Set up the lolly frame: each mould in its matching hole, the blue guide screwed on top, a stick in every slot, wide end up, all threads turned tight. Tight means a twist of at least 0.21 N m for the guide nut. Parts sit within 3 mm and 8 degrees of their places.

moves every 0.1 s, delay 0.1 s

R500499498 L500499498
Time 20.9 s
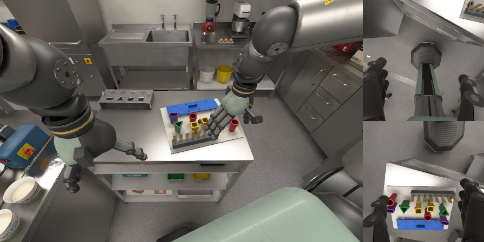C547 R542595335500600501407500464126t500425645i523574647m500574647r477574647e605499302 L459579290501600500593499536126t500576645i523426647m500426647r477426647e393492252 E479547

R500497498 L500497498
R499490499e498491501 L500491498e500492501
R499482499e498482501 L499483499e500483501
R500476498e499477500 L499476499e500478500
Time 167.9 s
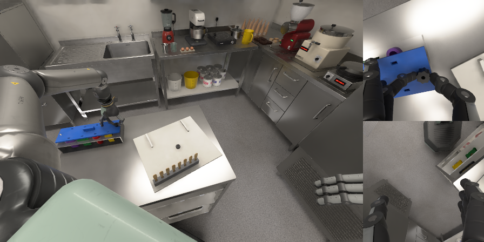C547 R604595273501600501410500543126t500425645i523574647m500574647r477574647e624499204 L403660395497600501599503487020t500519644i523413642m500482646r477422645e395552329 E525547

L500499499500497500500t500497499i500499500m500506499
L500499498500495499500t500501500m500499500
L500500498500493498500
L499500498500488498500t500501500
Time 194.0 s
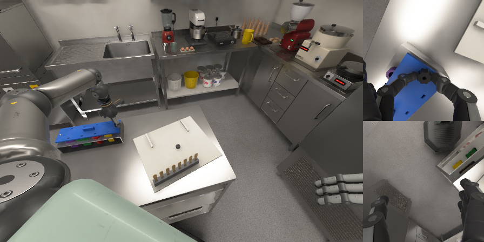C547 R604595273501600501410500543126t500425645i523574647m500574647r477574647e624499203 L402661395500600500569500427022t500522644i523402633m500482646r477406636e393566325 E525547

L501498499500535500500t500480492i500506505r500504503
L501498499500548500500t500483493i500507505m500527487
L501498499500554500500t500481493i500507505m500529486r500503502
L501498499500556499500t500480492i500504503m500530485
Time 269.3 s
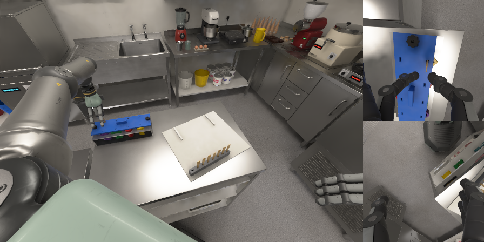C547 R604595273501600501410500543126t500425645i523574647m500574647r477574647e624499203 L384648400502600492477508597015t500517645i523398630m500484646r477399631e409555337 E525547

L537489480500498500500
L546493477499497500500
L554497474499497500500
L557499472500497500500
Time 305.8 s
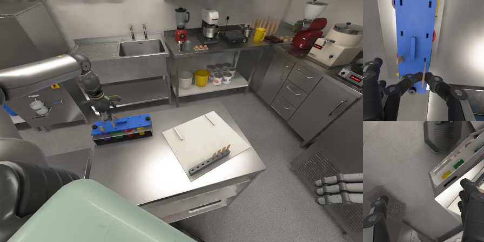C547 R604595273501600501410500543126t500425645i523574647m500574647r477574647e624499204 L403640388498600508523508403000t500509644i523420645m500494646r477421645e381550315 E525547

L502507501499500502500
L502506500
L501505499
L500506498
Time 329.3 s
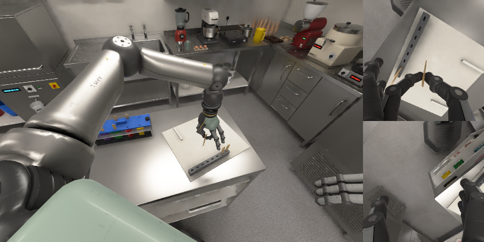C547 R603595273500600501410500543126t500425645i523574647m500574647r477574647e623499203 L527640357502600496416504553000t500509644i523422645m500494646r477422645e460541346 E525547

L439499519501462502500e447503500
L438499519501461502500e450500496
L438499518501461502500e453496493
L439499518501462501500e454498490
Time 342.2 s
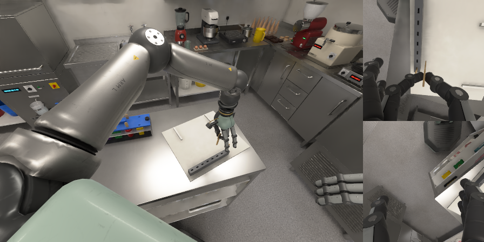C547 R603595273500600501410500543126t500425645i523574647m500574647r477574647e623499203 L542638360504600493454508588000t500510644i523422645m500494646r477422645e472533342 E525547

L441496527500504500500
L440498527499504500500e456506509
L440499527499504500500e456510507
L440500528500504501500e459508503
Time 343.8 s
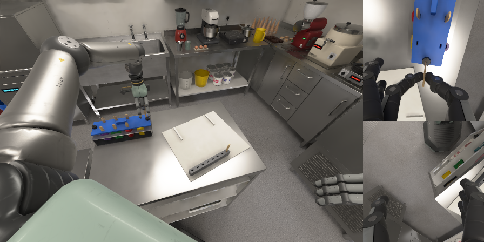C547 R604595273501600501410500543126t500425645i523574647m500574647r477574647e624499203 L443637408503600492474508596000t500510644i523422645m500494646r477422645e426541343 E525547

L479504509501502501500
L490505503
L495503500
hold
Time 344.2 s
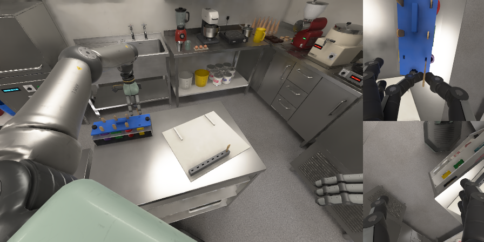C547 R604595273501600501410500543126t500425645i523574647m500574647r477574647e624499203 L433640413502600492478508597000t500510644i523422645m500494646r477422645e431547345 E525547

hold
L501499498
hold
L502503497
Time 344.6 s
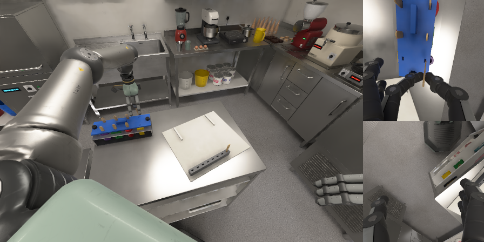C547 R604595273501600501410500543126t500425645i523574647m500574647r477574647e624499203 L432640414502600493477508597000t500510644i523422645m500494646r477422645e432548345 E525547

L503506496
L502507496
L501506497
L500506497
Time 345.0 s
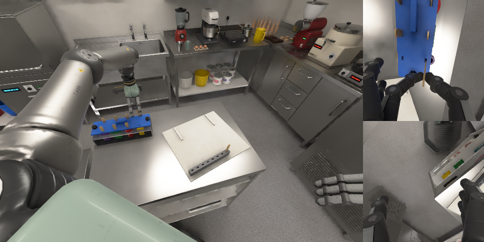C547 R604595273501600501410500543126t500425645i523574647m500574647r477574647e624499203 L433642413501600493477508597000t500510644i523422645m500494646r477422645e431549345 E525547

L500506497
L500511498
L500517498
L500523498e512523502
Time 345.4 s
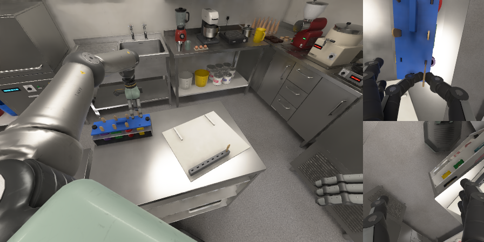C547 R604595273501600501410500543126t500425645i523574647m500574647r477574647e624499203 L433648413501600492477508597000t500510644i523422645m500494646r477422645e432553346 E525547

L500524498e513525502
L500520498
L500513498t500492497m500510496
L500506498
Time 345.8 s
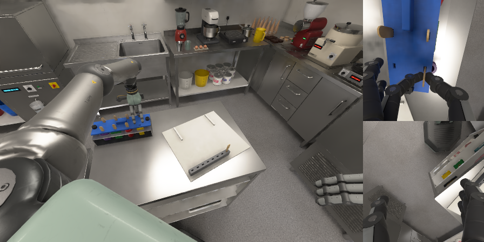C547 R604595273501600501410500543126t500425645i523574647m500574647r477574647e624499203 L433656413502600492477508597000t500510644i523422645m500494646r477422645e435560346 E525547

hold
hold
hold
hold
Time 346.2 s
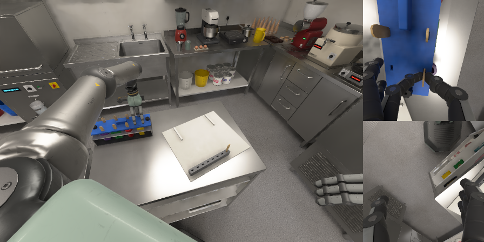C547 R604595273501600501410500543126t500425645i523574647m500574647r477574647e624499203 L433658413501600493477508597000t500510644i523422645m500494646r477422645e436561346 E525547

hold
L501498497
L502498496
hold
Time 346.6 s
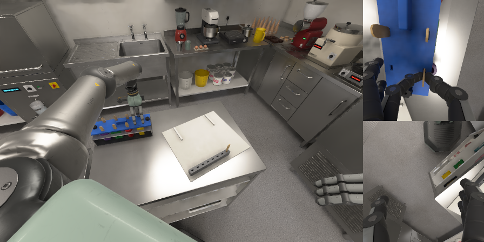C547 R604595273501600501410500543126t500425645i523574647m500574647r477574647e624499203 L433658413501600493477508597000t500509644i523422645m500494646r477422645e436561346 E525547

hold
hold
Lt500496498m500507497
Lt500499500m500501500
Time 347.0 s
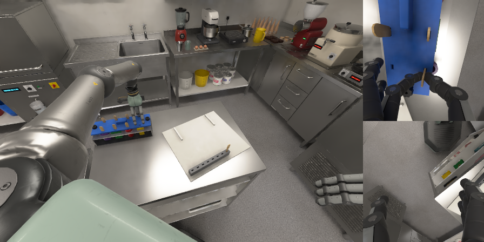C547 R604595273501600501410500543126t500425645i523574647m500574647r477574647e624499203 L433658413501600493477508597000t500509644i523422645m500494646r477422645e435560346 E525547

Lt500501500m500499500
hold
Lt500501500m500499500
Lt500501500
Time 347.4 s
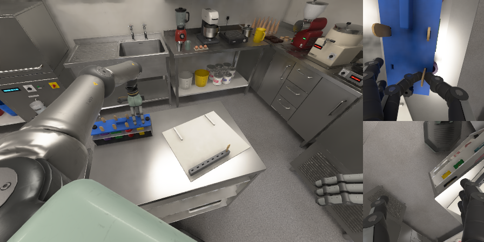C547 R604595273501600501410500543126t500425645i523574647m500574647r477574647e624499203 L434658413501600493477508597001t500511645i523422645m500492647r477422645e435560346 E525547

Lt500505500m500496500
Lt500507500i500489494m500493500r500488494
Li500486492r500484491
Lt500503500i500482490r500482488
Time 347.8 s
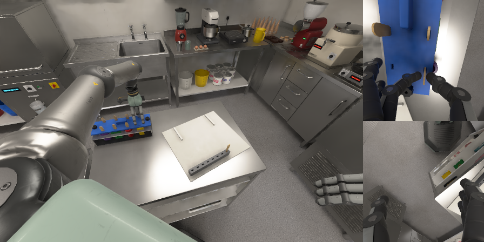C547 R604595273501600501410500543126t500425645i523574647m500574647r477574647e624499203 L434658413502600493477508597010t500515645i523418643m500488647r477416643e435560346 E525547

Li500485490r500486490
Li500490493r500490492
L500494497i500495495
L500483497r500498498
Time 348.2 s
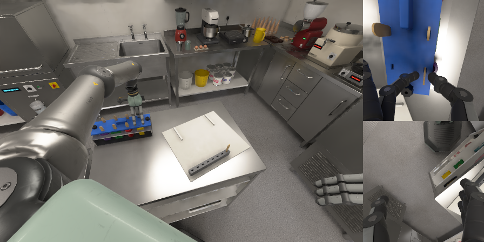C547 R604595273501600501410500543126t500425645i523574647m500574647r477574647e624499203 L434658413501600493477508597015t500517645i523401633m500485647r477399631e435560346 E525547

L501474497i500496496r500497497
L504469495i500498498
L514472491t500501500m500498499
L531480484500498500500
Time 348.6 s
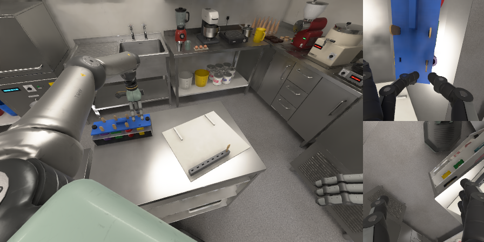C547 R604595273501600501410500543126t500425645i523574647m500574647r477574647e624499203 L435647412502600493477507597015t500517645i523402633m500485647r477400632e431553345 E525547

L546488478500497501500i500498498
L555494475500497501500t500501500m500499500
L559498474500497500500
L560499474500496499500
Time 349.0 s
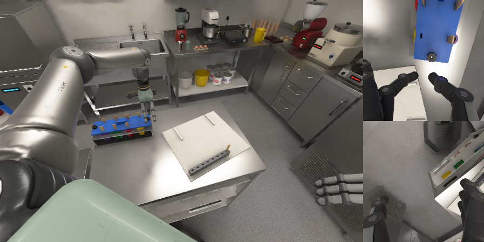C547 R604595273501600501410500543126t500425645i523574647m500574647r477574647e624499203 L456643404501600493473507596018t500518645i523404635m500483646r477400631e426547344 E525547

L560499474500496499500
L558499473499496500500e526495505
L558499474499497500500e532491505
L559498474500497500500i500496497e534496504
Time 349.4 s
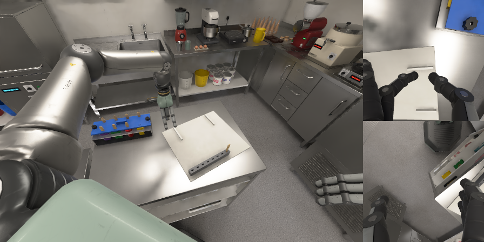C547 R604594273501600501410500543126t500425645i523574647m500574647r477574647e624499203 L482643392502600493467507594018t500518645i523404635m500483646r477400631e432546345 E525547

L559499474500496500500
L559499474500496499500
L559499474500496499500i500496496
L558499474500496500500i500496496e547500498
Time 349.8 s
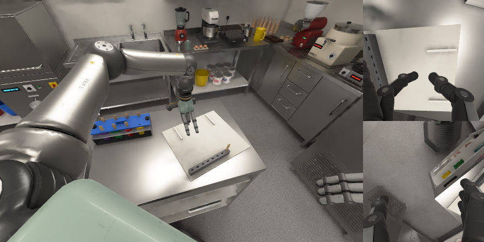C547 R604594273501600501410500543126t500425645i523574647m500574647r477574647e623499203 L508642382502600493462507592018t500518645i523401632m500483646r477400631e447545347 E525547

L557500475500497500500e549496495
L559499475501497499500e551498491
L559499474501496499500
L559498474500496499500
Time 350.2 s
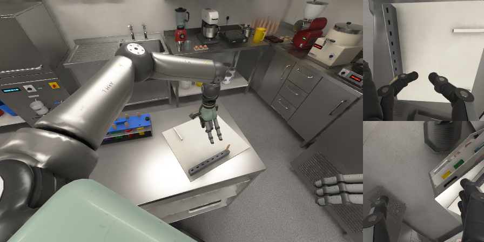C547 R603595273500600501410500543126t500425645i523574647m500574647r477574647e623499203 L538643369503600494456507590018t500518645i523401633m500483646r477400631e472546344 E525547

L556501475500496500500
L553504477500497500500
L545508480500498499500
L533514484500498499500
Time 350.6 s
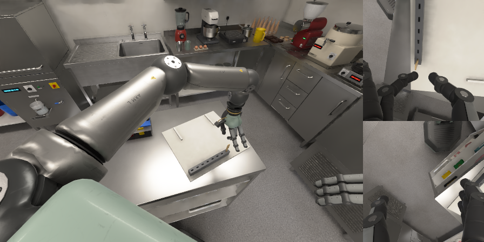C547 R603595273500600501410500543126t500425645i523574647m500574647r477574647e623499203 L561645360503600493452508587018t500518645i523401633m500483646r477400631e494550334 E525547

L520517490
L508515495501499499500
L501510498
L498504500
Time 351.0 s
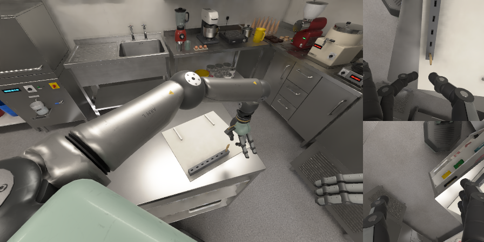C547 R603595273500600501410500543126t500425645i523574647m500574647r477574647e623499204 L567652357504600494450507587018t500518645i523401633m500483646r477400631e501556329 E525547

hold
L498499498
L498499498
hold
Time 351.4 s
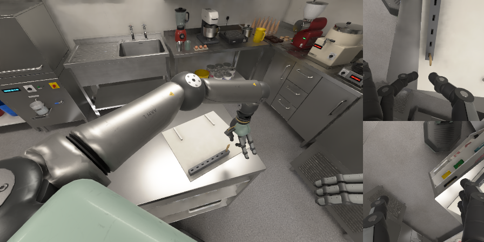C547 R603595273500600501410500543126t500425645i523574647m500574647r477574647e623499203 L568652357504600494451507587018t500518645i523401633m500483646r477400631e502556329 E525547

hold
hold
L496499500
L495500500
hold
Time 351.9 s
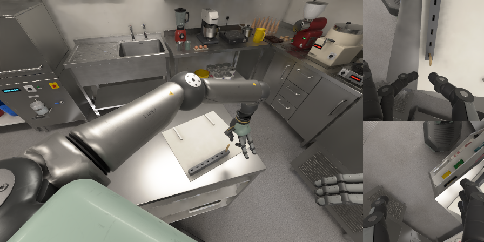C547 R603595273500600501410500543126t500425645i523574647m500574647r477574647e623499203 L567652357504600494451507587018t500518645i523401633m500483646r477400631e501556329 E525547

hold
hold
L492505499
L487512499t500499500m500501500r500498498
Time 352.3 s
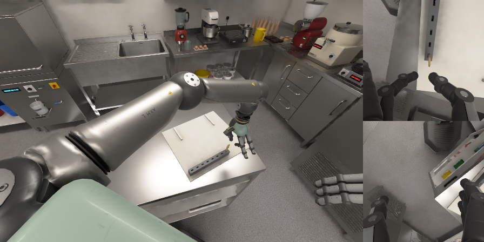C547 R603595273500600501410500543126t500425645i523574647m500574647r477574647e623499203 L567652357504600494451507587018t500518645i523401633m500483646r477400631e501556329 E525547

L487519499
L491522499t500496499i500498498m500506498r500499499
L495518499500500501500t500498500i500496497m500502500r500497497
L498511499m500503499r500497497
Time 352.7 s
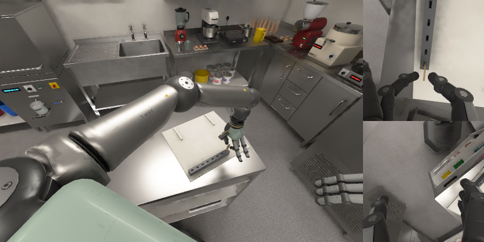C547 R603595273500600501410500543126t500425645i523574647m500574647r477574647e623499203 L563662358503600494450507587012t500516644i523402633m500486645r477401632e499561330 E525547

L499505498t500495498i500498498m500506498r500499499
Lt500501500i500498498m500499501r500496497
Lt500497499i500501500m500503499r500497497
Lt500501501i500498498m500497502r500496496
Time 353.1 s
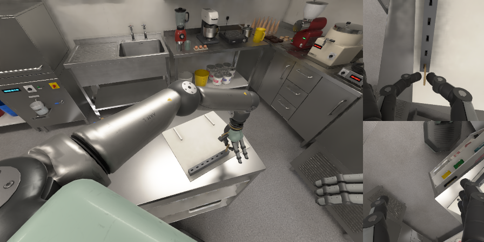C547 R603595273500600501410500543126t500425645i523574647m500574647r477574647e623499203 L563663358503600494450507587009t500515644i523399630m500488645r477400632e499563330 E525547

Lt500497501m500502501
L498499499
Lt500496501m500504501
Lt500496500m500505500
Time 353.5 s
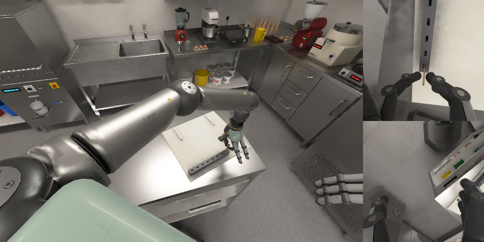C547 R603595273500600501410500543126t500425645i523574647m500574647r477574647e623499203 L563663358503600494450507587006t500513645i523397629m500489646r477398629e499562330 E525547

Lt500495500m500505500
Lt500495500m500505500
Lt500499500m500503499
Lt500496498i500503503m500508496r500502502
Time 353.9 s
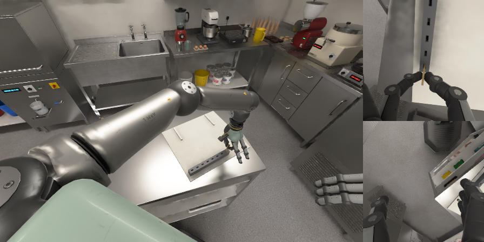C547 R603595273500600501410500543126t500425645i523574647m500574647r477574647e623499203 L563663358503600494450507587000t500509646i523397629m500492648r477398629e499562330 E525547

Lt500493496i500506505m500513493r500505504
Lr500506505
Lt500491496i500506505m500513494r500506505
Li500506505r500506505
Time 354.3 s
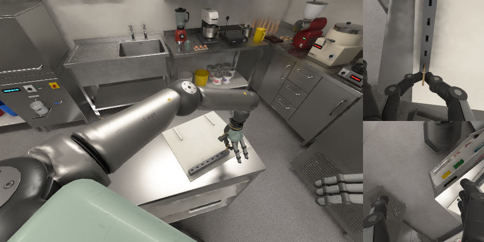C547 R603595273500600501410500543126t500425645i523574647m500574647r477574647e623499203 L563663358503600494450507587000t500509645i523402633m500493646r477402633e499562330 E525547

L498495499i500507505r500507505
L498487499i500507505r500507505
L498478499i500507504r500507504
L498473499i500507504r500507504
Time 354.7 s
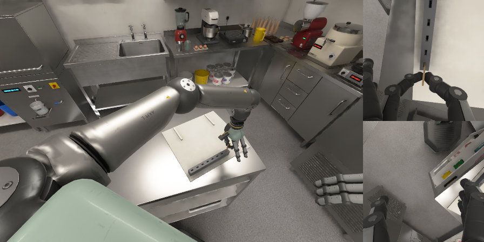C547 R603595273500600501410500543126t500425645i523574647m500574647r477574647e623499203 L563660358503600494450507587000t500509645i523410639m500493646r477409638e498561331 E525547

L494469500i500507504r500507504
L488464502500501500500i500507504r500507504
L476465506500502500500r500507504e476473515
L462472510499502500500e466469517
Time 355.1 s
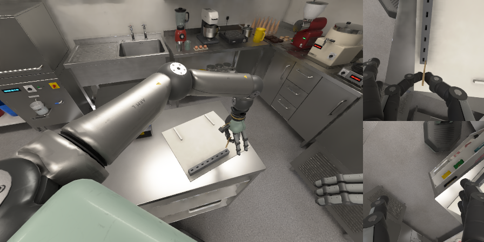C547 R603595273500600501410500543126t500425645i523574647m500574647r477574647e623499203 L560646359503600494451507587000t500509645i523418643m500493646r477417643e493553335 E525547

L450481514499503500500e457475518
L442489516499504500500
L439494517499504500500
L439497518500504500500
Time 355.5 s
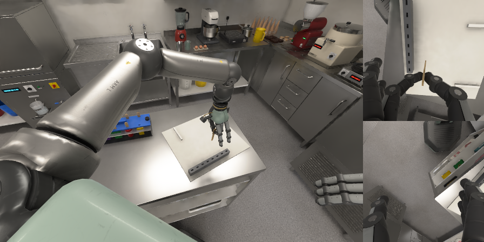C547 R603595273500600501410500543126t500425645i523574647m500574647r477574647e623499203 L538638365503600493456507589000t500509645i523420644m500493646r477421645e474542343 E525547

L439499518500504500500
L440499517500504500500
L439499517500504501500e456493500
L439499517499504501500
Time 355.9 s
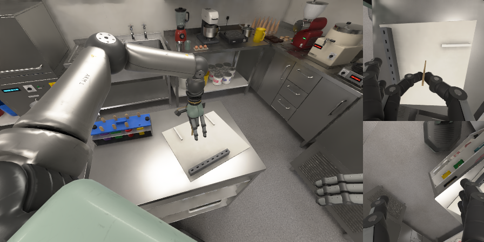C547 R604595273500600501410500543126t500425645i523574647m500574647r477574647e624499203 L512638373503600494461507592000t500509645i523420644m500493646r477421645e450539346 E525547

L439499517499504500500
L441499517500504500500
L439500518500504501500
L439499518500504501500
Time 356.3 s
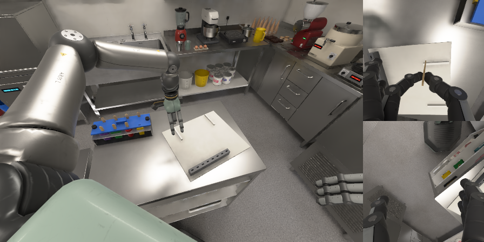C547 R604594273500600501410500543126t500425645i523574647m500574647r477574647e624499203 L482638382502600493468507594000t500509645i523420644m500493646r477421645e428538343 E525547

L441499517500504500500
L440499517500504500500
L442499516500503500500
L446499515500503500500
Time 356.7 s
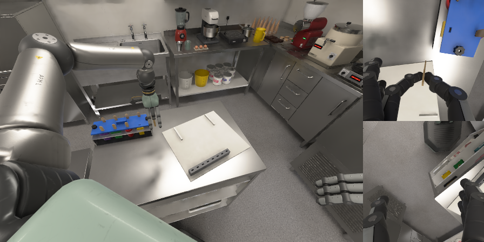C547 R604594273500600501410500543126t500425645i523574647m500574647r477574647e624499203 L459638389502600493473507596000t500509645i523420644m500493646r477421645e417538340 E525547

L453499513500503501500
L462500511500503501500
L474501508e498499499
L483502504501501500500
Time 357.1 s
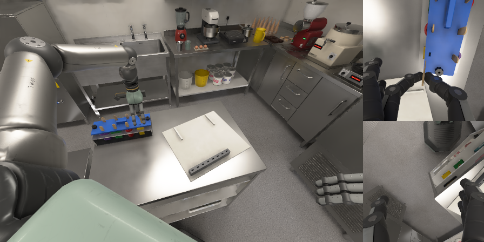C547 R604595273501600501410500543126t500425645i523574647m500574647r477574647e624499203 L439639396501600492477508597000t500509645i523420644m500493646r477421645e411539337 E525547

L492501502
L496501499
hold
hold
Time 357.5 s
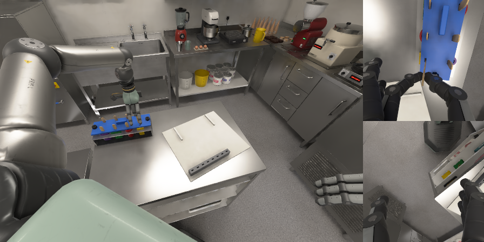C547 R604595273501600501410500543126t500425645i523574647m500574647r477574647e624499203 L437640397501600493478507597000t500509645i523420644m500493646r477421645e410540337 E525547

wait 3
L503498498
L504498498
hold
hold
